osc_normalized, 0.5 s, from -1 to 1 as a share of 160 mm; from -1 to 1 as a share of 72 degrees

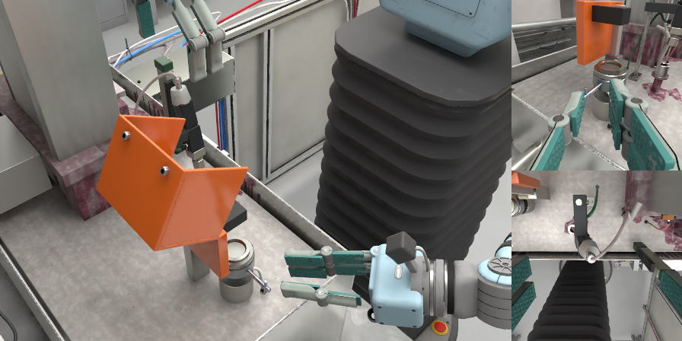R 534 -99 272, 0 0 -100, 0 -100 0, 120. L 562 171 89, 54 -81 -22, -82 -56 5, 26. Camera 850 417 626, -48 -55 -69, -75 66 0

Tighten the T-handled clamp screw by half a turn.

[0.000, 0.000, 0.000, 0.000, 0.000, 0.000, -1.00, 0.159, -0.085, -0.083, -0.054, -0.074, -0.129, 0.57]
